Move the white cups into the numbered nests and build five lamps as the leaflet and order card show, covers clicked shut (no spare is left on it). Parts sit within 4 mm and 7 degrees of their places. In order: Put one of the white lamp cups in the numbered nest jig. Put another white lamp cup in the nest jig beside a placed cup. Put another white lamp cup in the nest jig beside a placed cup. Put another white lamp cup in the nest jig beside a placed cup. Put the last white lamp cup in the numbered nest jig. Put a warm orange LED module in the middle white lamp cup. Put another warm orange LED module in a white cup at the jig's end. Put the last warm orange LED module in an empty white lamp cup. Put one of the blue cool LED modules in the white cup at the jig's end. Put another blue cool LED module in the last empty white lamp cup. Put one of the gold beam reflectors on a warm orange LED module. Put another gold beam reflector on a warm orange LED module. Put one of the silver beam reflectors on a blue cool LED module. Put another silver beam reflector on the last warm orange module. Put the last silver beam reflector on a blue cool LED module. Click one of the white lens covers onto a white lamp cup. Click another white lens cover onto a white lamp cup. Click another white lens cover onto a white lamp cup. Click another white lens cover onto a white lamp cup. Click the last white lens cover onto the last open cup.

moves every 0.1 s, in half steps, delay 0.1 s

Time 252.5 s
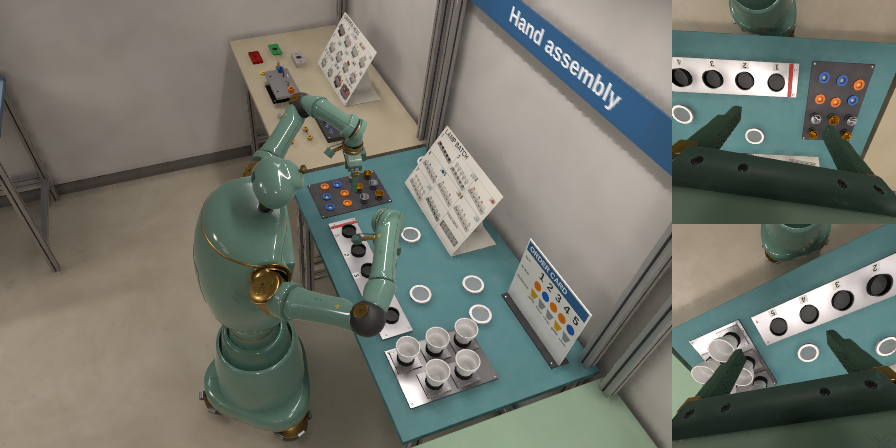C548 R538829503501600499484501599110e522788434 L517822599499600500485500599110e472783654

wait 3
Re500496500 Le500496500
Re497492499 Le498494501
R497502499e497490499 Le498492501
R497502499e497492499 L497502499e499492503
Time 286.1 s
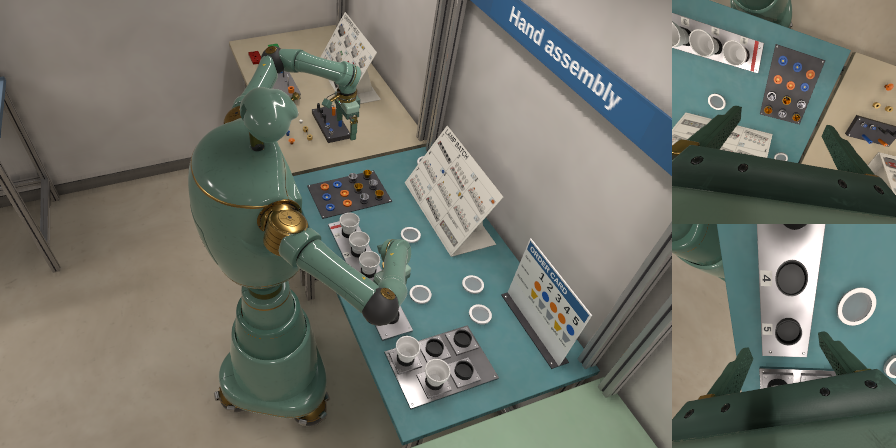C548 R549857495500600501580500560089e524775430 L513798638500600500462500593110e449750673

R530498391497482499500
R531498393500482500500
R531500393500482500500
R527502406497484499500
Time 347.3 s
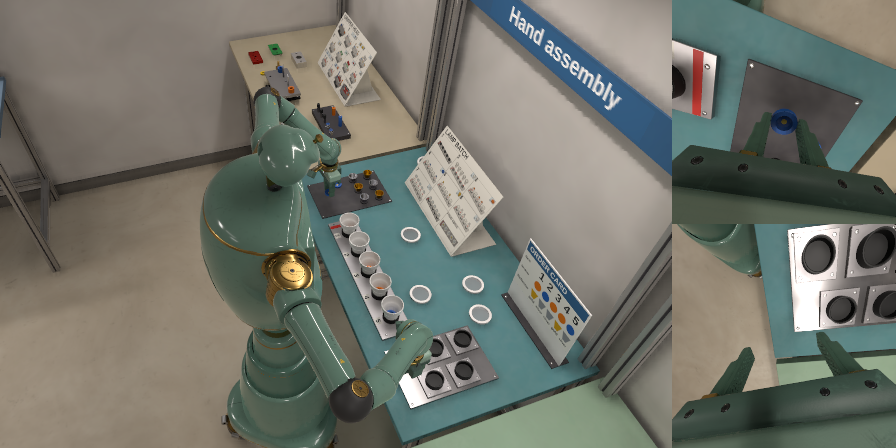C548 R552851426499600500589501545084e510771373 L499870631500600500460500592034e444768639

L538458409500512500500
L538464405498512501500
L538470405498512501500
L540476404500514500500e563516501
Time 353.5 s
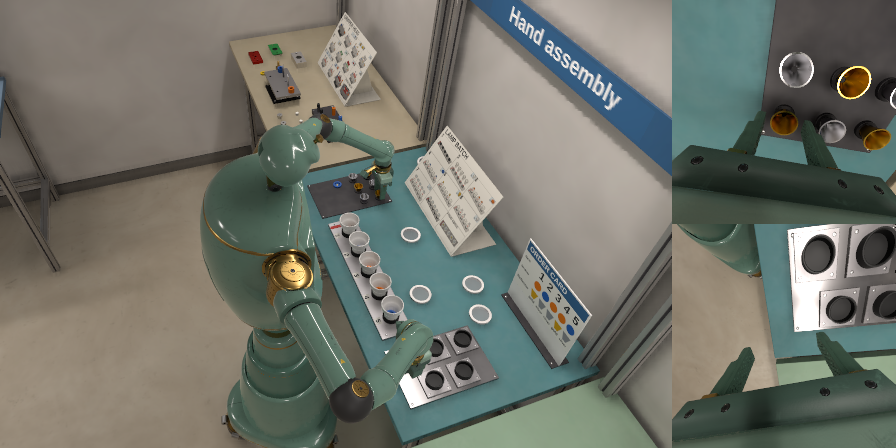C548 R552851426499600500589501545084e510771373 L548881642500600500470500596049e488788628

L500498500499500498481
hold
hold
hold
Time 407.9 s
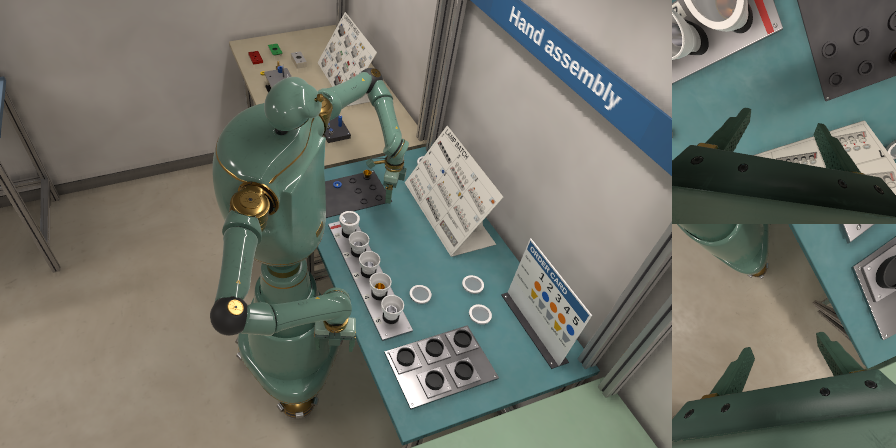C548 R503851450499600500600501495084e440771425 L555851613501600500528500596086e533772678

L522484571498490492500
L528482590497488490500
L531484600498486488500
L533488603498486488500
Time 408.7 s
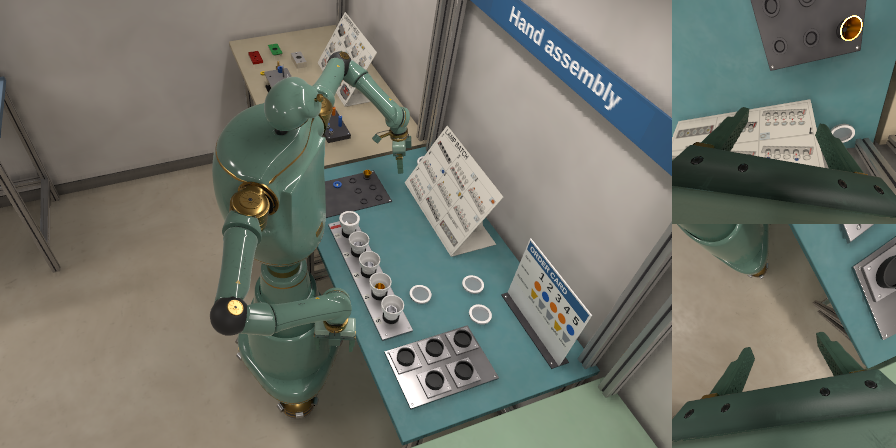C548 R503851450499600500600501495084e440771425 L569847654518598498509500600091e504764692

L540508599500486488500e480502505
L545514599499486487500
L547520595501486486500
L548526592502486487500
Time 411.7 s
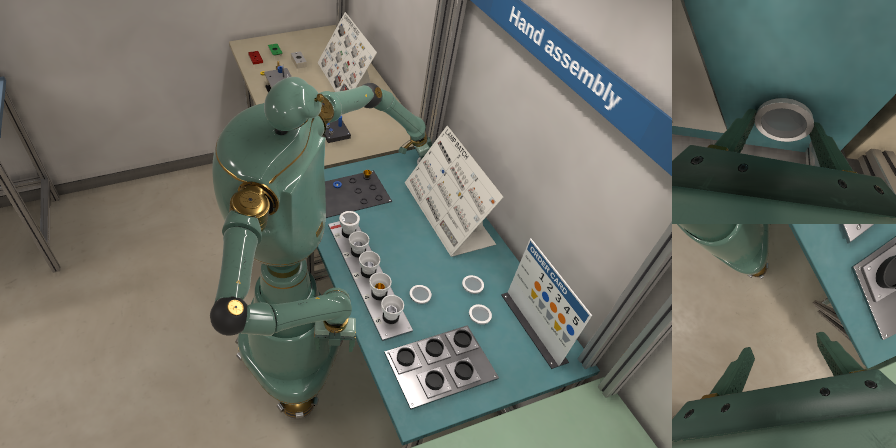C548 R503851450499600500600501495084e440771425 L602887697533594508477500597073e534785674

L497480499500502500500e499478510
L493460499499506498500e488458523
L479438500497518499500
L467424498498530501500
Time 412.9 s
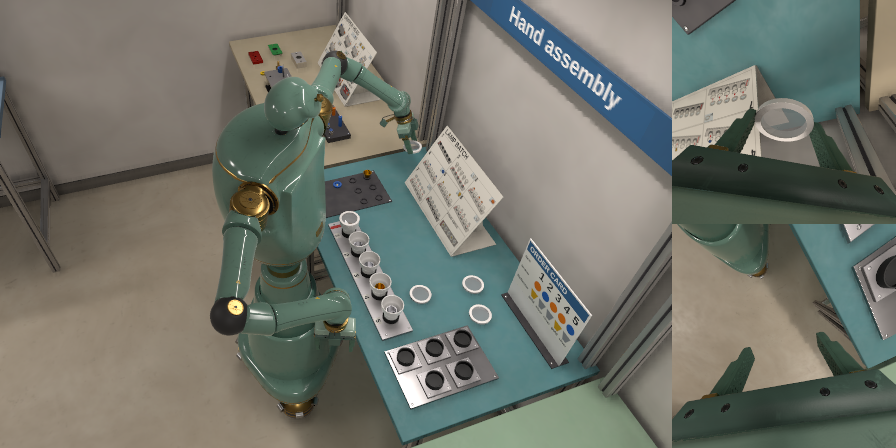C548 R503851450499600500600501495084e440771425 L580851678533594488537499593073e499763693

L450476420499536503500e466498505
L451480417501536502500e474496503
L452486415500538500500e480496502
L452490415498538501500
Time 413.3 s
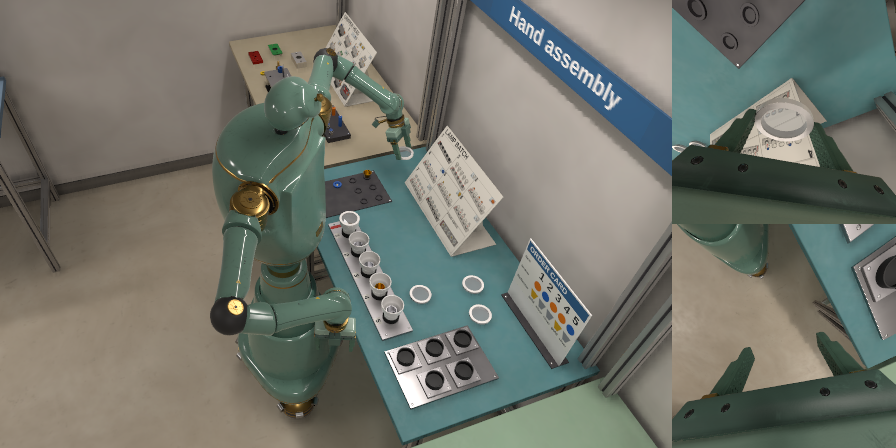C548 R503851450499600500600501495084e440771425 L569847661528594480560499580073e493763694

L453492414498538501500
L455496417500536500500
L456498419500536500500
L457500416500536500500
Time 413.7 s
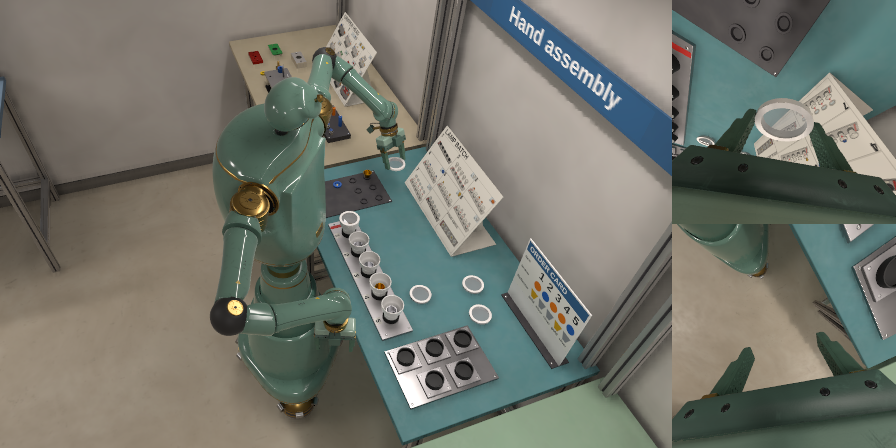C548 R503851450499600500600501495084e440771425 L559846643521594473580499560073e494762694

L456502415501536502500e529512498
L459504415499536503500
L459506415498536501500
L456508415500536500500
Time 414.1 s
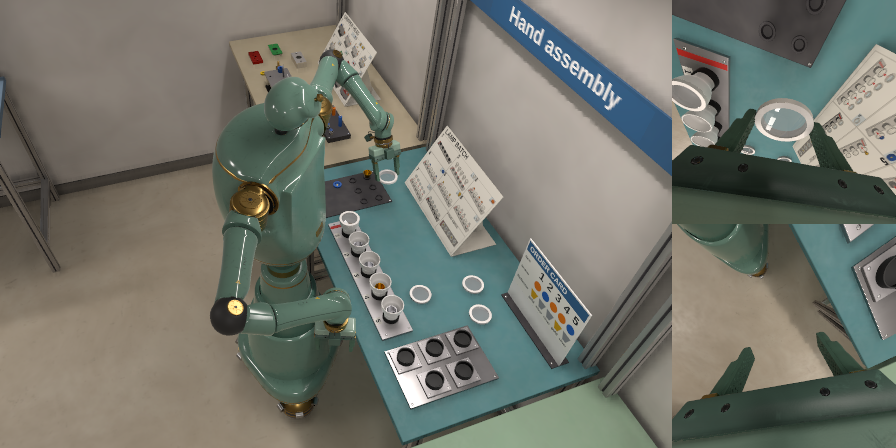C548 R503851450499600500600501495084e440771425 L550847624513594468593500537073e502764693

L459508415500536500500
L460510417500536500500
L459512415500536500500
L461512414500536500500
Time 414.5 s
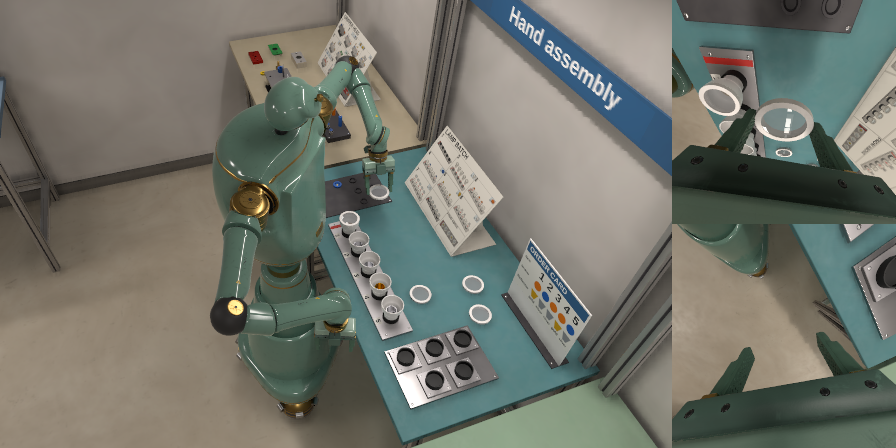C548 R503851450499600500600501495084e440771425 L541850605504594466600500510073e518769687

L462514416498536501500
L462516416498536501500e587532439
L463516418500536500500
L463516418500536500500
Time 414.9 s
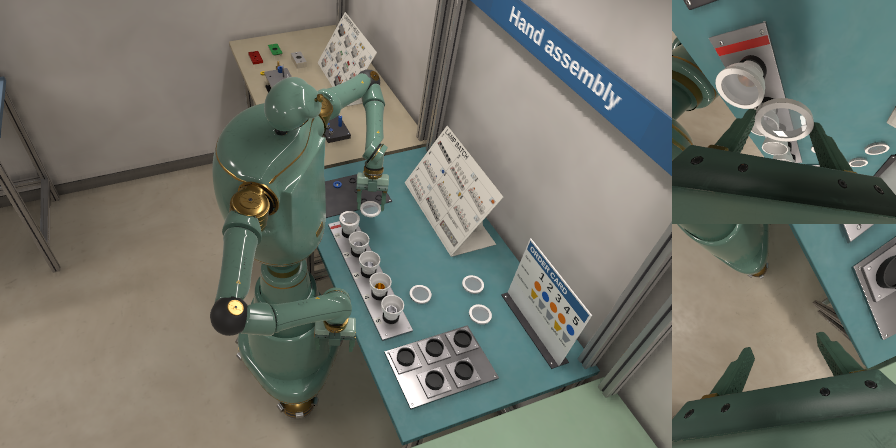C548 R503851450499600500600501495084e440771425 L533853587494594466598500482073e537776674

L463520418500536500500
L466522423500534500500
L475518443500526500500
L483514461497518499500
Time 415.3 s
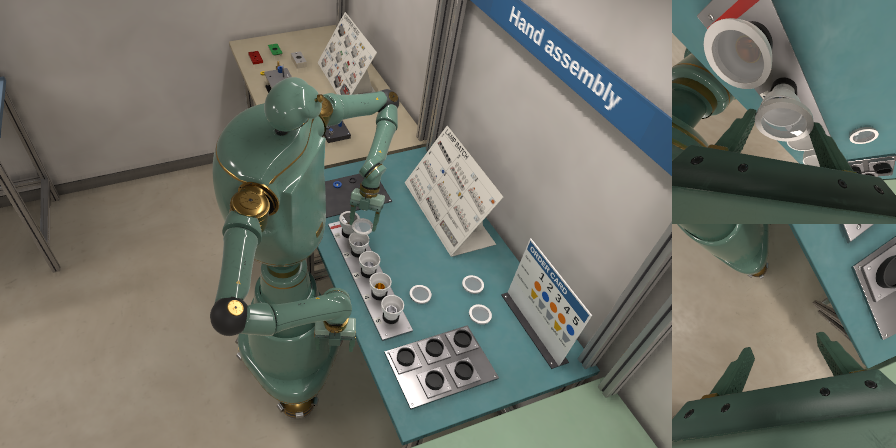C548 R503851450499600500600501495084e440771425 L526858571486594469591500459073e551784655

L492506482497510499500
L497500495500502500500
hold
hold
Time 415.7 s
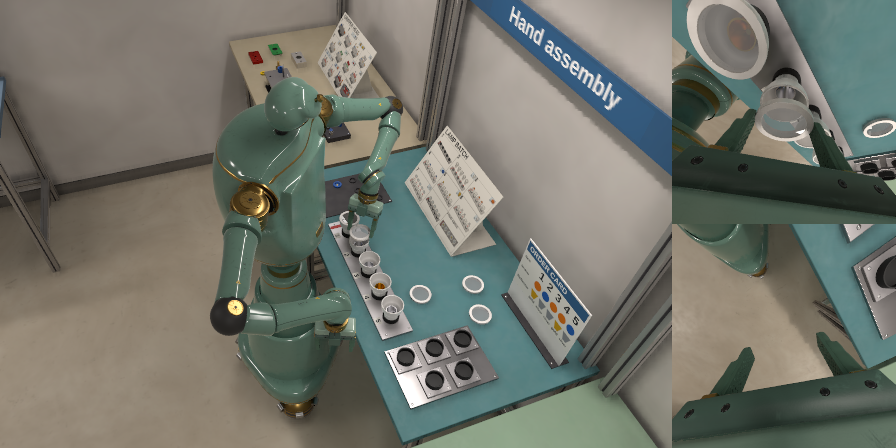C548 R503851450499600500600501495084e440771425 L525859568485594469589500455073e552785652

L499514503
L496530505
L495532503
L498526501
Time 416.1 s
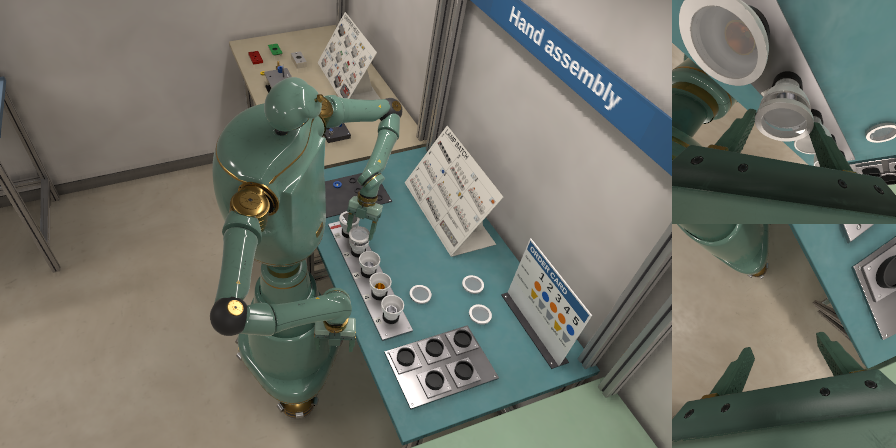C548 R503851450499600500600501495084e440771425 L524863569485594469590500455073e551788652

L500520500
L500514500
L498508501
hold
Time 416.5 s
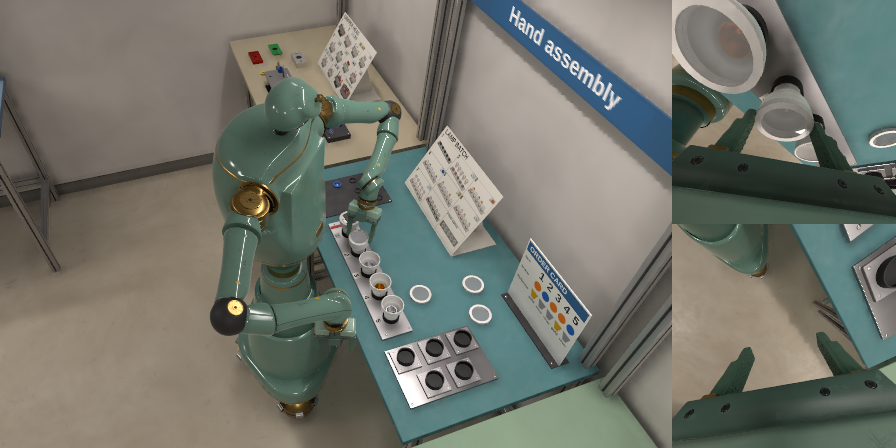C548 R503851450499600500600501495084e440771425 L524866569485594469589500455073e551789652

L501506502
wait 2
L501502502
L501500502502500499514
L500500500502500499512
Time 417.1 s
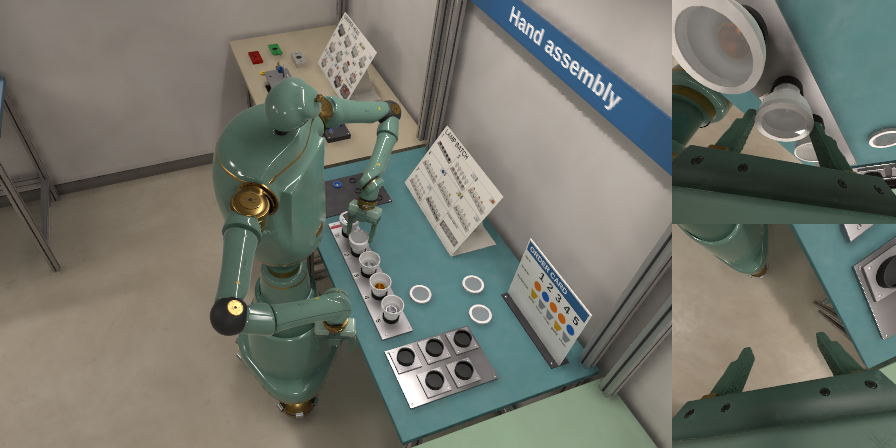C548 R503851450499600500600501495084e440771425 L524866569485594469590500455082e551789652

L498500501
L498498501
L498494501
L501480502
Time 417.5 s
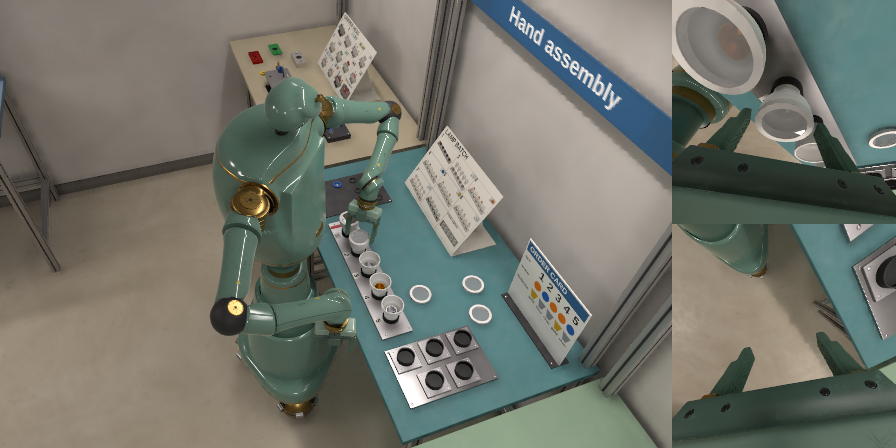C548 R503851450499600500600501495084e440771425 L524866569485594469590500455085e551789652

L508464507
L534460524509494495500
L561464543518488492505
L576474553520486491500
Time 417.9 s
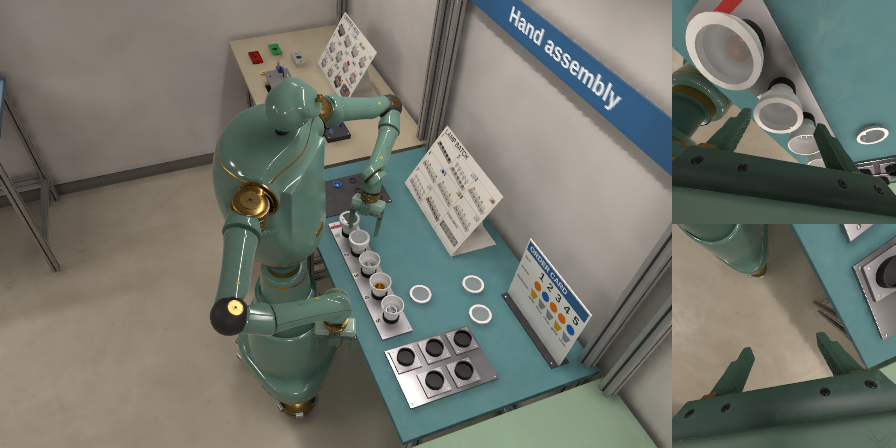C548 R503851450499600500600501495084e440771425 L531858574489596475591500460090e551782655

L578486552517488493500
L564494544511490496500e491470521
L542498529506492499500
L520500514
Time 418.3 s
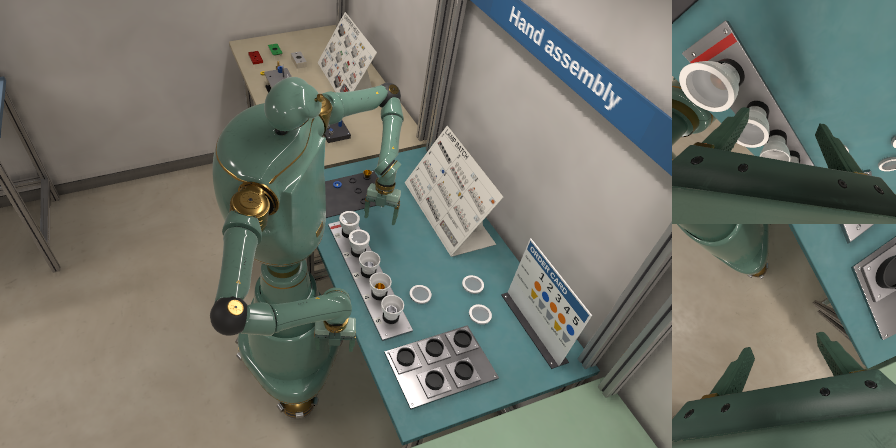C548 R503851450499600500600501495084e440771425 L545856583494598483594500467090e549775660

L507500505
hold
hold
B500500499
B501500492
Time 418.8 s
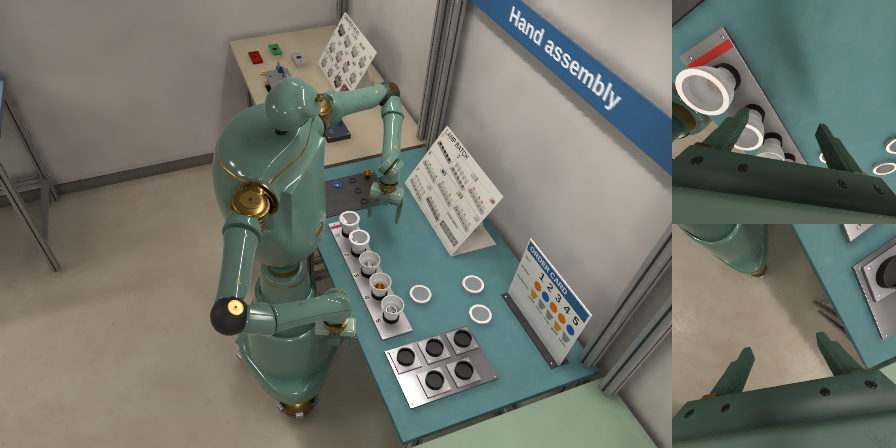C548 R503851450499600500600501495084e440771425 L546856584494598483594500467090e549775661

B502499480
B504497465
B505496452
B506495442
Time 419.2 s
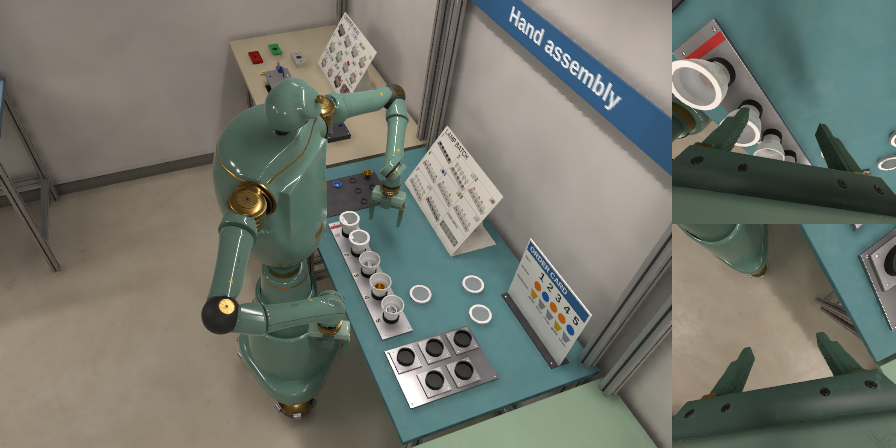C548 R495851446499600500599501487084e427771425 L548856576493598483592500460090e559775649

B507495435
B508494429
B508494428
B508494428
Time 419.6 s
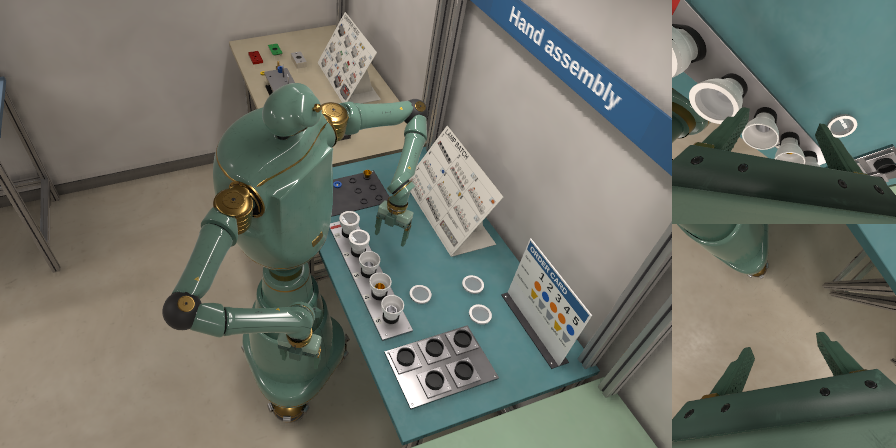C548 R472851437499600500594501467084e401771431 L551856553490598485582500442090e577775622

B507495434
B506495440
B506496450
B504497464
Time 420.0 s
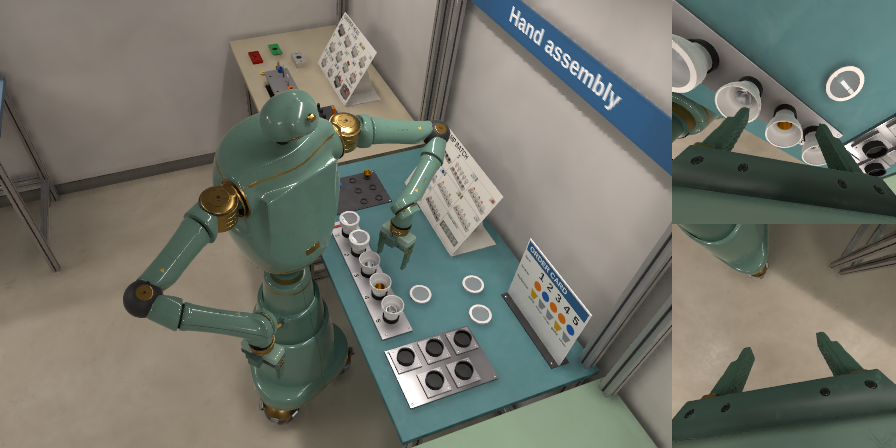C548 R449851433500600500586501450084e381771440 L549856532487598488569500427090e588775597

B503498477
B501499491
hold
hold
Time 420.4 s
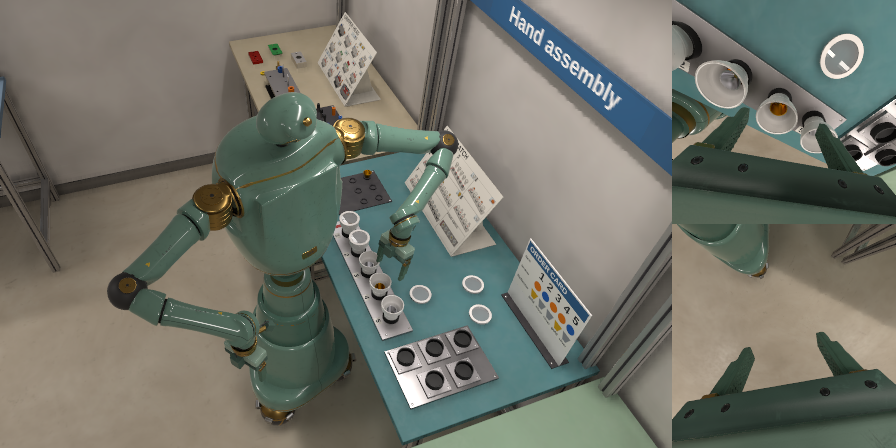C548 R443851432500600500583501445084e376771442 L548856526486598489565500424090e589775590

hold
hold
L522502502502498496500
L547506506507494492500
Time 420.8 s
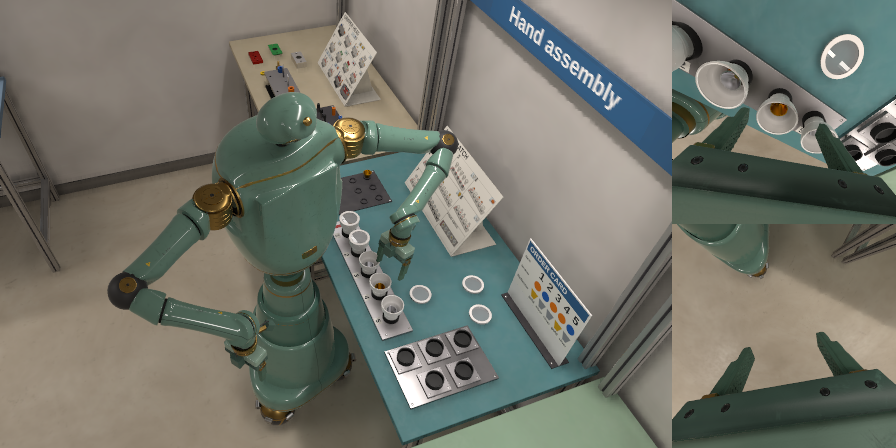C548 R443851432500600500583501445084e376771442 L548856526487598489565500424090e589775591

L575514510513490486500
L596522512517488481500
L604526512520486482500
L605528512521486481500
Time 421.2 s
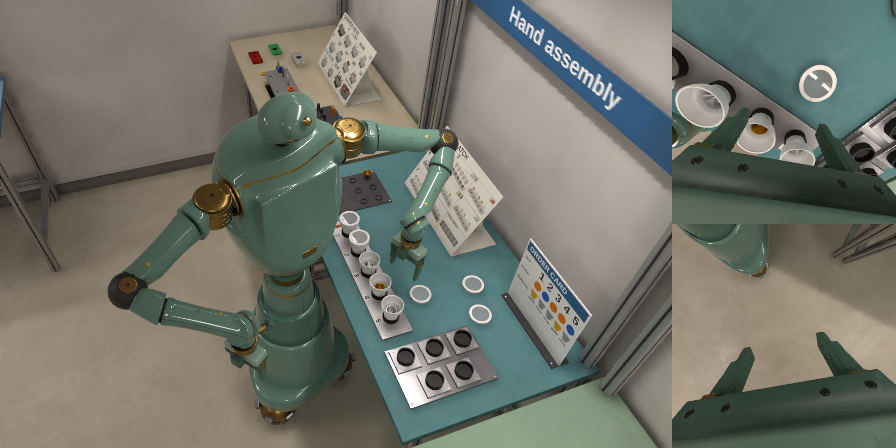C548 R443851432500600500583501445084e376771442 L566860528498600498570500429090e590774590

L605528512520488479500
L605528512519486480500
L605530512520486482500
L604532512522486483500
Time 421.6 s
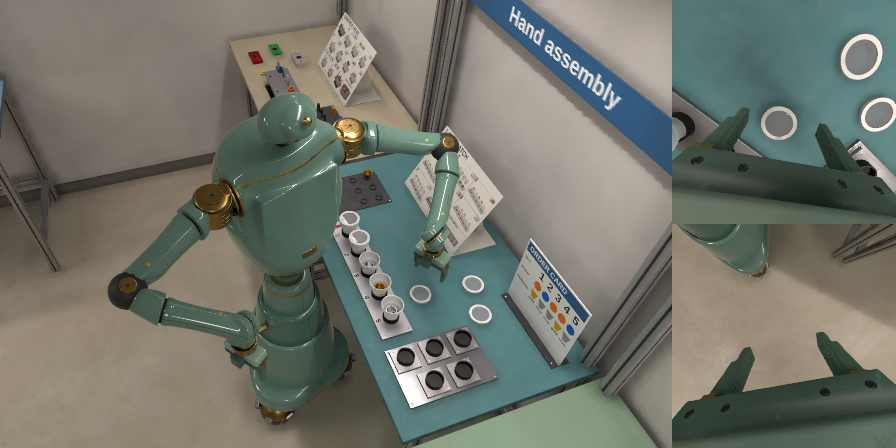C548 R443851432500600500583501445084e376771442 L589867530511598514577500437090e590776584

L600534510521488484500
L601534507515488487500e492520449
L598536507509486492500
L590536504502488496500
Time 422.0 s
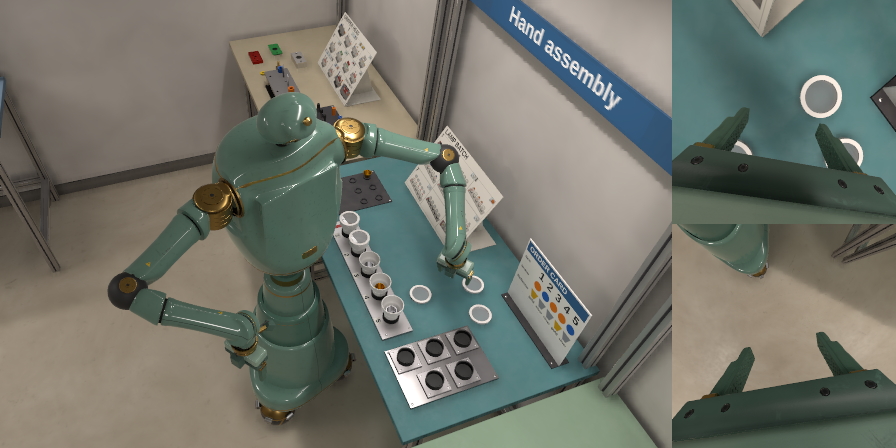C548 R443851432500600500583501445084e376771442 L611874532518594528583501445090e588781573

L571532503499490498500
L548522503498494497500
L523512501
L506504499499500498500
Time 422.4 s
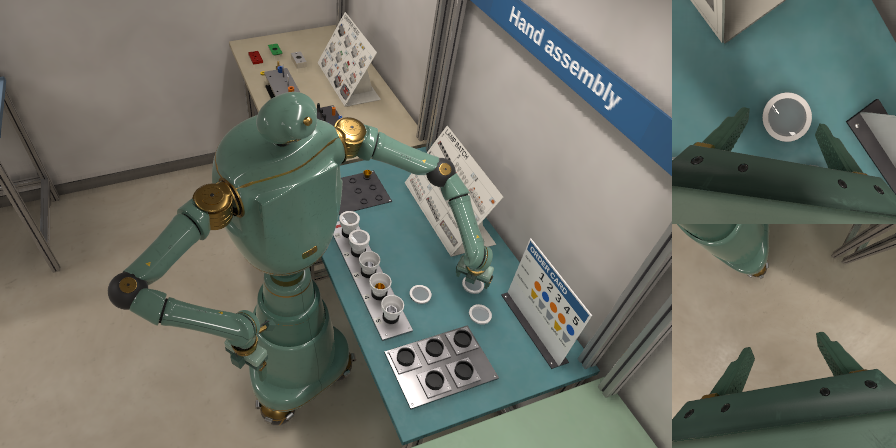C548 R443851432499600500583501445084e376771442 L624880533517594530587500451090e585787568

hold
L500500500
L500502500
L499512503
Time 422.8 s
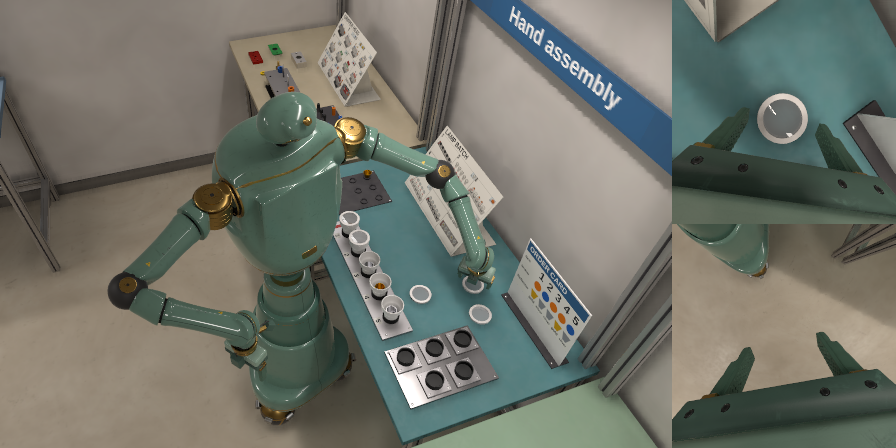C548 R443851432500600500583501445084e376771442 L625881533517594530587500450090e585787568

L500522504
L502526503
L501524502
L498514501
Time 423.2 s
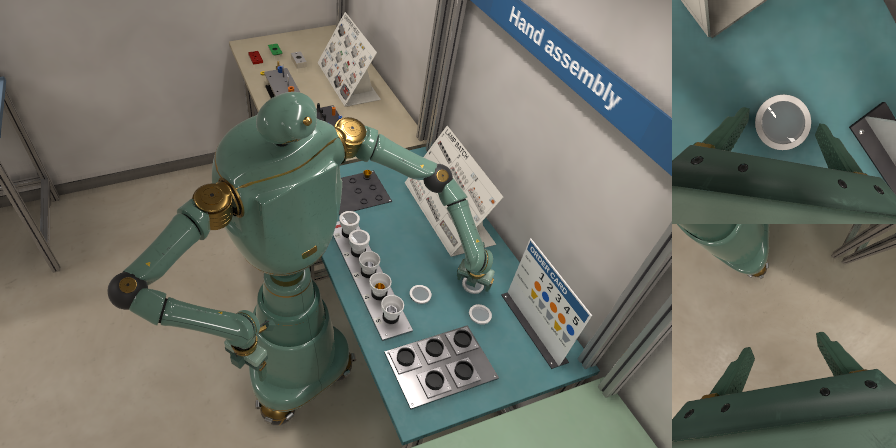C548 R443851432499600500583501445084e376771442 L625886533517594530587500450090e583791566

L498504501
hold
hold
L500500500500500500478
hold
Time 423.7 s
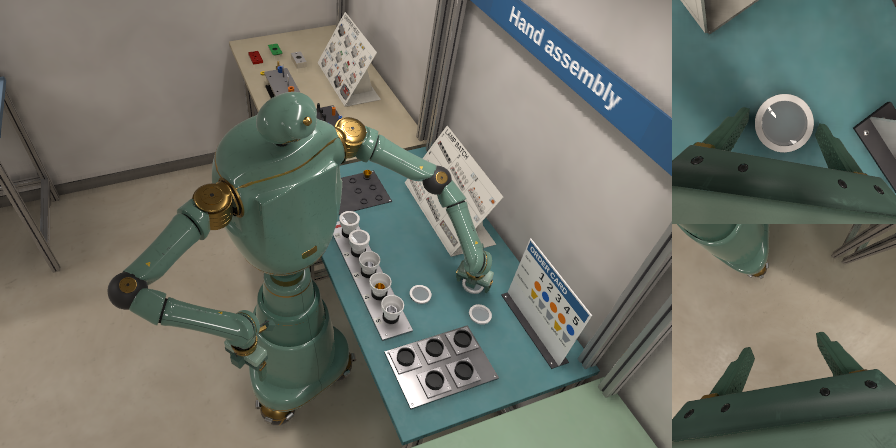C548 R443851432500600500583501445084e376771442 L625887533517594530587500450090e583791566

hold
hold
L497488502500498500500
L490470503500496500494
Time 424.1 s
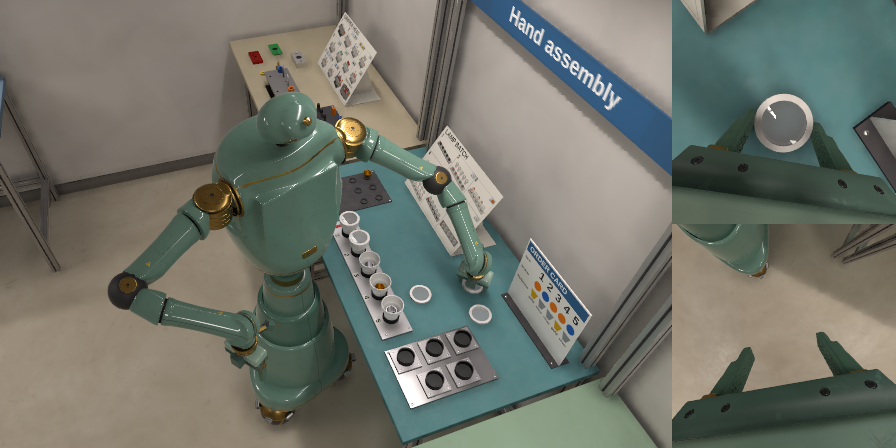C548 R443851432499600500583501445084e376771442 L625886533517594530587500451074e584791566

L468454504500488500500
L434446510500476500500e522448536
L409450515501466502500
L394458516501464502500
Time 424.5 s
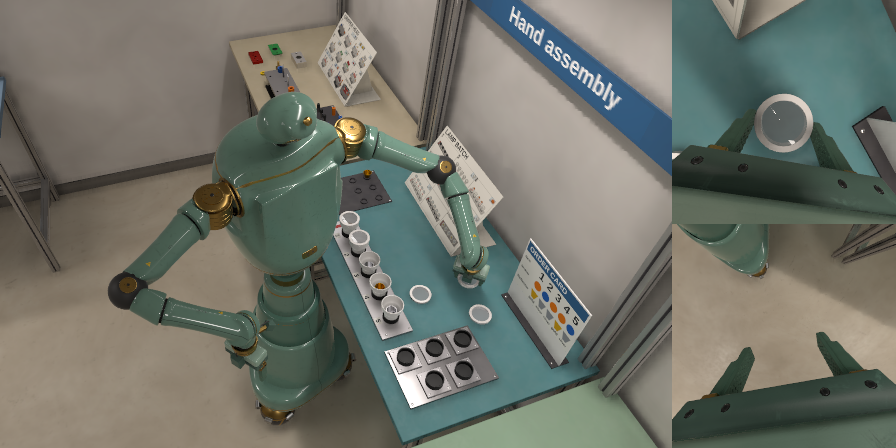C548 R443851432499600500583501445084e376771442 L615877535514594531592499462074e588781574

L389464515501464502500
L389466515502462503500
L389470515502462503500
L390474512501464502500
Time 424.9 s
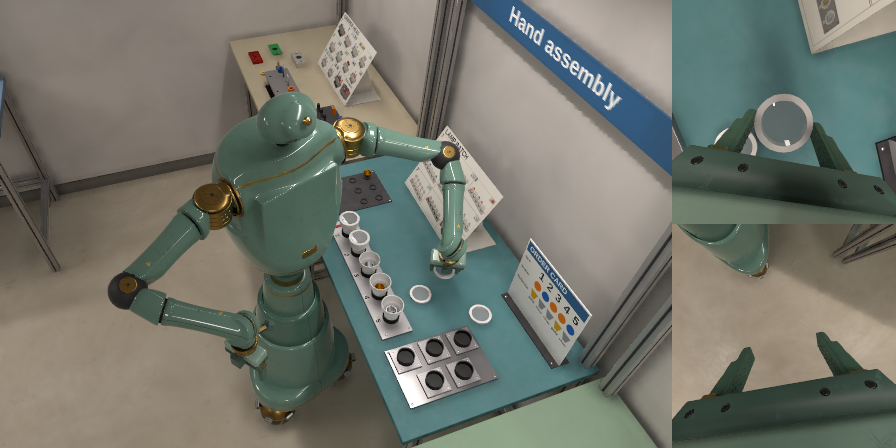C548 R443851432499600500583501445084e376771442 L591869538505594534599499488074e590775580

L387474511501464502500
L389474510501462502500
L389476508501462502500
L387478507502462503500e500488479
